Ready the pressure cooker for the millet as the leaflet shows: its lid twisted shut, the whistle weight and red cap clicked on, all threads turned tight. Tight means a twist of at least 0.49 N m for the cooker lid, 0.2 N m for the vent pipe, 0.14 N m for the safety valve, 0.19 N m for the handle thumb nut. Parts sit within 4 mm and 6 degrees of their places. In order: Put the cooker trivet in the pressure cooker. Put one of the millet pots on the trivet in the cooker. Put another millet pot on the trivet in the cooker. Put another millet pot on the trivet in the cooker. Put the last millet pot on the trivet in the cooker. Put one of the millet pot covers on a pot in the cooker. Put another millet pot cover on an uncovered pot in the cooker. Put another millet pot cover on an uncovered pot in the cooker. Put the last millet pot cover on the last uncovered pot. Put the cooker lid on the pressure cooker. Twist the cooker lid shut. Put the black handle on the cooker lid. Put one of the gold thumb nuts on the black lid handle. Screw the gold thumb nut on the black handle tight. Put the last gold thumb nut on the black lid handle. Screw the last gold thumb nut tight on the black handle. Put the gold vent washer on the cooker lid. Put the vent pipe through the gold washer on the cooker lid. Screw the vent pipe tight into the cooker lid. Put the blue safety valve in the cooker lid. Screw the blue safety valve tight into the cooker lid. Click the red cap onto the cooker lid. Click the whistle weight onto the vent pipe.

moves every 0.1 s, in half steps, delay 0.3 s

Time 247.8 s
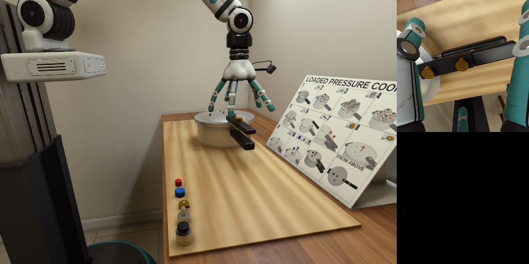C517 R531538431500600500414500450158t500410647i610464632m553572647r447572647l389464630e455407436

R463498440500444500500t500510500m494492500r506492500
R453498425500428500500t500506500m494492500r506491500
R446500415500420500500t500505500m494492500r506491500
R445502413500416500500t500504500m494492500r507491500
R445502413500416500500t500504500m494492500r507491500
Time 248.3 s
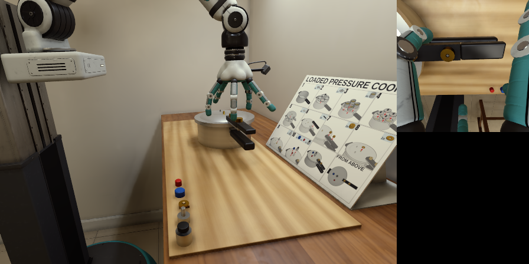C517 R524538420500600500439500421138t500425647i609464632m546563647r454563647l388464630e451404430

R447502417498420501500t500505500m494492500r507491500
R456504430498434501500t500506500m494492500r507491500
R464506448500448500500t500507500m494491500r507491500
R474506464500462500500t500508500m494491500r507491500
R478506468498468501500t500508500m494491500r507490500
